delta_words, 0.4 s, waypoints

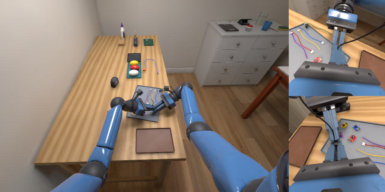R 65 666 532, -80 53 -29, -34 0 94, 11. L 46 640 525, 80 51 32, 37 0 -93, 2. Camera 707, 0 72 70, 100 0 0

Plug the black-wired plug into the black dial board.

R right 0 open 18 L down 1 tipaway 0 close 2
